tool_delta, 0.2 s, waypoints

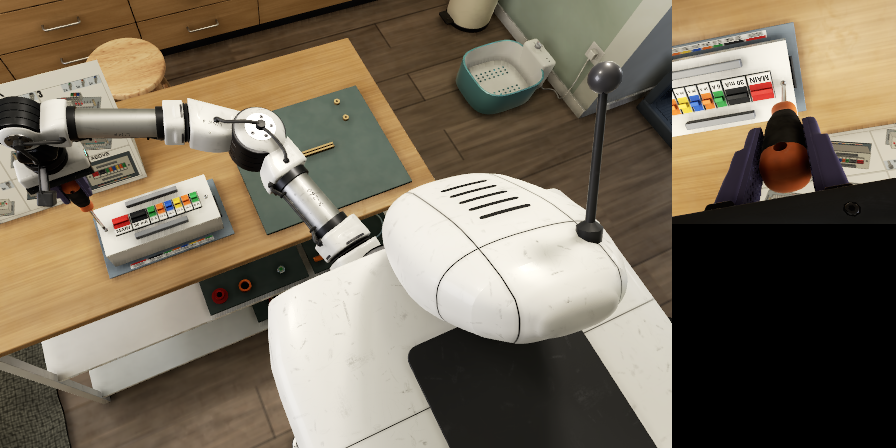R -440 871 477, -1 100 2, -89 0 -46, 31. Base. Camera 1118, 7 89 44, 100 -8 0

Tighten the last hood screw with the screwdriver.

R501499503499500463490 B500500500
